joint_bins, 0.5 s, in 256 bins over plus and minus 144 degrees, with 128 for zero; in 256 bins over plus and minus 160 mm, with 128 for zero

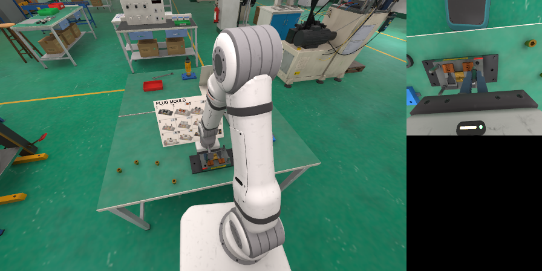R joints -14 26 135 -1 20 8, 417 89 930, 0 -1 -100, -13 99 -1, 11. Torso joints 574. Base. Camera 0 144 1601, 64 -5 -76, -8 -100 0

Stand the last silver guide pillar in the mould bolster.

127 130 128 128 125 129 0 128 128 128 128
